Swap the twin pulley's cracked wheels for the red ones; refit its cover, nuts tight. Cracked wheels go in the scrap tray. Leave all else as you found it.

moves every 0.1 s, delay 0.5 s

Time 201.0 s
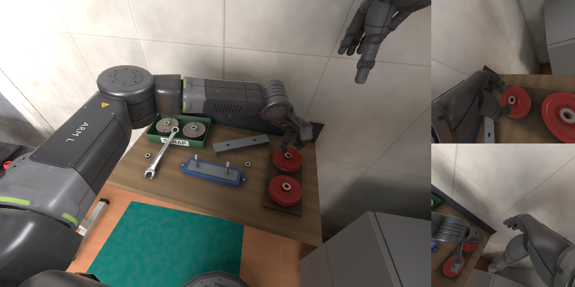C547 R566539336500600500523500597096t515488623i521606624m504606625r487607622l472604602e613524271 L562612349501600500408501460036t515479624i523428625m506428625r490460566l479461560e458553328 E514546

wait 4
L498506498e517499497
L498512498
L498516498499500500500
L499517499
L499516499
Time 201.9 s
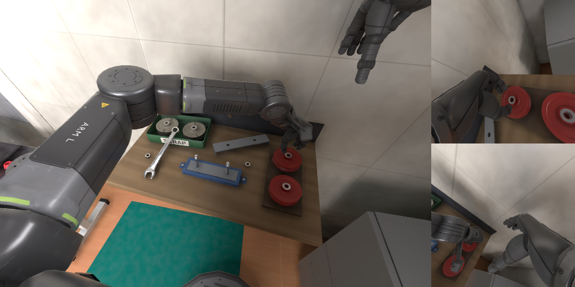C547 R566539336500600500523500597096t515488623i521606624m504606625r487607622l472604602e613524271 L562612349501600501408501460036t515479624i523428625m506428625r490460566l479461560e458553328 E514546

L499514499
L498508499500500500500
L498504499
Lt500499500
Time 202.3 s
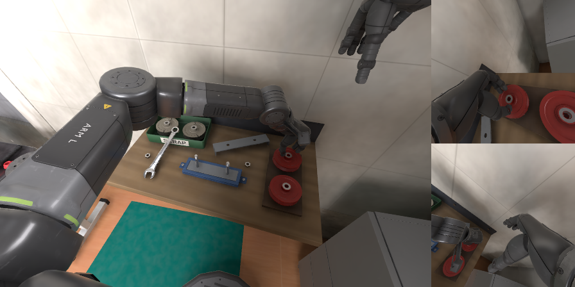C547 R567539336500600500523500597096t515488623i521606624m504606625r487607622l472604602e613524271 L562616348500600500408500460036t515479624i523428625m506428625r490460566l479461560e458554328 E514546

hold
hold
Lt500495500i500505500m500505500
hold
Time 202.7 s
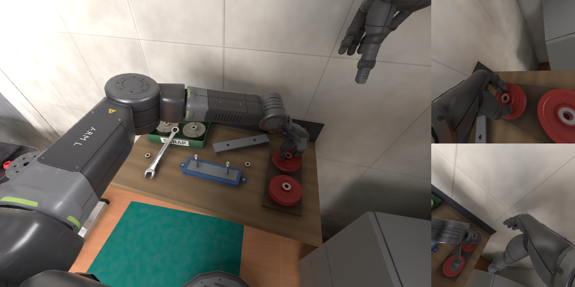C547 R566539336500600500523500597096t515488623i521606624m504606625r487607622l472604602e613524271 L562620348500600500408500460036t515479624i523428625m506428625r490460566l479461560e459557328 E514546

Li500505500m500505500
Lt500495500i500505500m500505500
Lt500495500i500505500m500505500
Lt500495500i500505500m500505500
Lt500494500i500505500m500505500
Lt500498500i500501500m500501500
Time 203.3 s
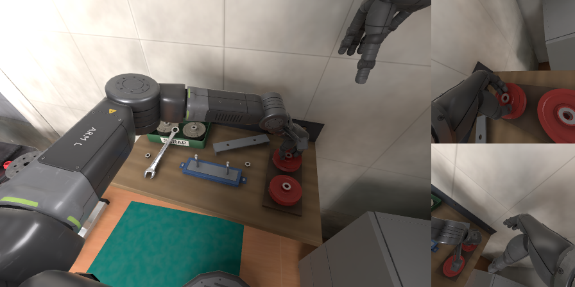C547 R567539336500600500523500597096t515488623i521606624m504606625r487607622l472604602e613524271 L562620348500600500408500460029t515477625i524432625m506432625r490460566l479461560e459557328 E514546

Lt501494498i500502499m500502499l500500499
Lt501489497i499504498m500504498r500500497l500500498
Lt501486496i499505498m500505497l501500497
Lt501487497r500500497
Li499506499m500506498r500500497l501499497
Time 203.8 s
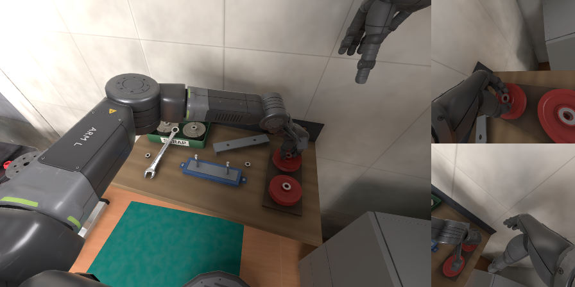C547 R567539336500600500523500597096t515488623i521606624m504606625r487607622l472604602e613524271 L562620348500600500408500460021t515474625i524438626m506438626r490460566l479461560e459557328 E514546

hold
Lr500500497l500500498
Lr500500497l500500498
hold
L497502499r499499497l500499498
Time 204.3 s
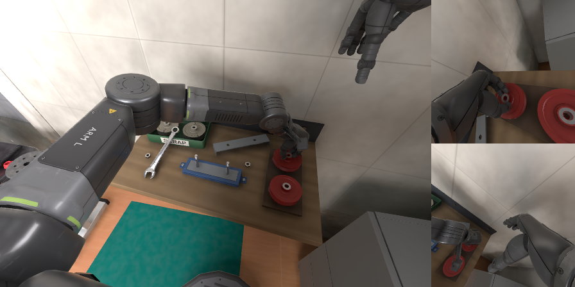C547 R567539336500600500523500597096t515488623i521606624m504606625r487607622l472604602e613524271 L562620348500600500408500460019t515472624i524438625m506438625r491460563l479461557e459557328 E514546

L497495499
L497486499
L498472500i499506498r500499499l500499499
L497464499e512478497
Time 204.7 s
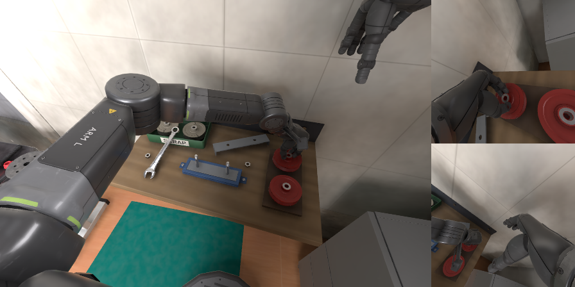C547 R567539336500600500523500597096t515488623i521606624m504606625r487607622l472604602e613524271 L562620348500600500408500460019t515472624i524438626m506438625r491460559l479460554e459557328 E514546

L490460499
L480463498r500498499l500499499
L463476498
L448488497
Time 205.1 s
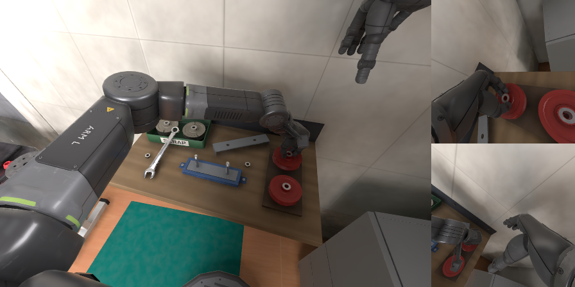C547 R567539336500600500523500597096t515488623i521606624m504606625r487607622l472604602e613524271 L562617348500600499408500460019t515472624i524438626m506438625r490459557l479459552e458556328 E514546

L439497497e459493499
L437499497e458493496
L439500497
L440499497
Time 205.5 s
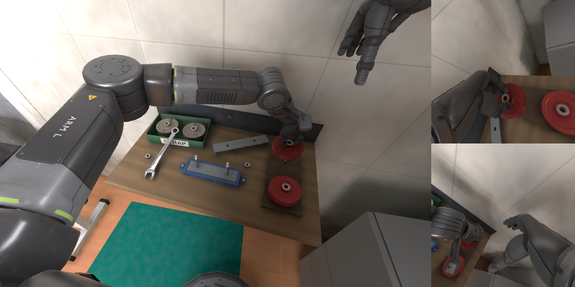C547 R566539336500600500523500597096t515488623i521606624m504606625r487607622l472604602e613524271 L557603348500600500408500460019t515472624i524438626m506438625r490458556l478458551e454548328 E514546

L439499497
L438499497e460497485
L438499497
L439499497
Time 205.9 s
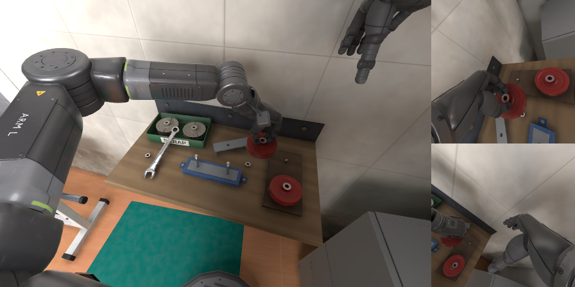C547 R566539336500600500523500597096t515488623i521606624m504606625r487607622l472604602e614524271 L535600346501600500409501460019t515472624i524438626m506438625r490457556l478458551e433545327 E514546

L441500497
L446500497
L462505498
L480509499
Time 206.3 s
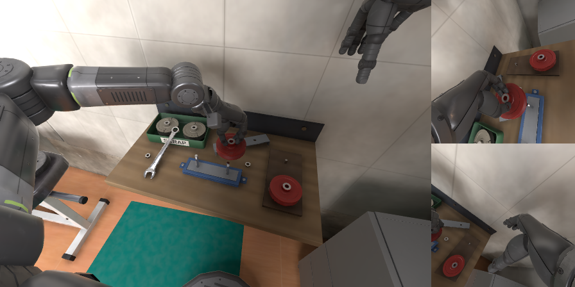C547 R567539336500600500523500597096t515488623i521606624m504606625r487607622l472604602e614524271 L512600345501600500409501460019t515472624i524438626m506438625r490457556l478458551e411546320 E514546

L493509500
hold
L498501500
hold
